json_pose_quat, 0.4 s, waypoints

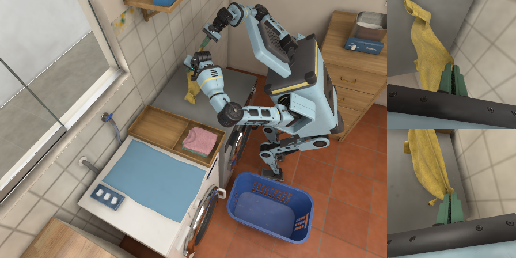R 626 -118 1130, 57 34 -75, 82 -19 54, 3. L 648 109 1133, 55 -38 -74, 81 4 58, 3. Base. Camera 244 1070 2023, 24 -53 -82, -95 -28 -10
{"right": {"position": [0.626, -0.118, 1.130], "rotation": [0.074, 0.689, 0.633, 0.346], "gripper": 0.003}, "left": {"position": [0.648, 0.109, 1.133], "rotation": [0.350, 0.689, 0.630, 0.077], "gripper": 0.003}, "base": [0.000, 0.000, 0.000]}

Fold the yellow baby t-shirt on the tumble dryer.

{"right": {"position": [0.598, -0.116, 1.099], "rotation": [0.051, 0.698, 0.639, 0.320], "gripper": 0.001}, "left": {"position": [0.620, 0.111, 1.100], "rotation": [0.324, 0.696, 0.639, 0.055], "gripper": 0.000}}
